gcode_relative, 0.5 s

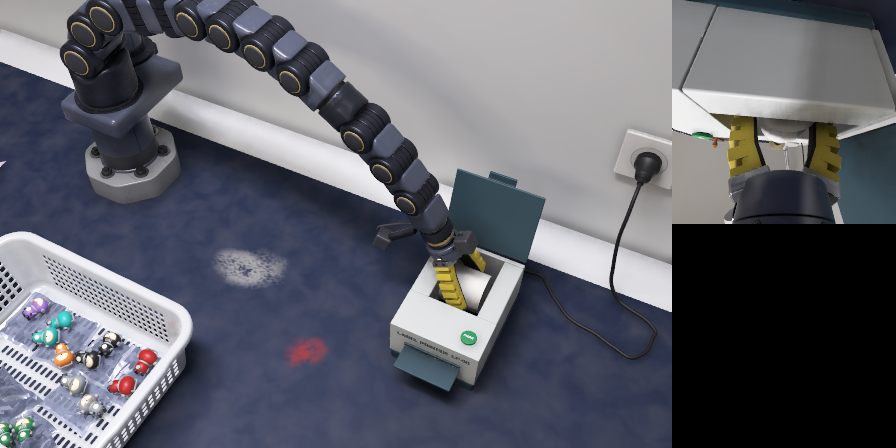R 649 -16 76, 49 1 -87, -2 100 0, 52. Camera 827 -651 955, -34 56 -76, 87 48 -4

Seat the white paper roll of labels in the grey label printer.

G91 G1 X0.4 Y0.2 Z-14.1 A0.0 B0.0 C0.0 S66.9
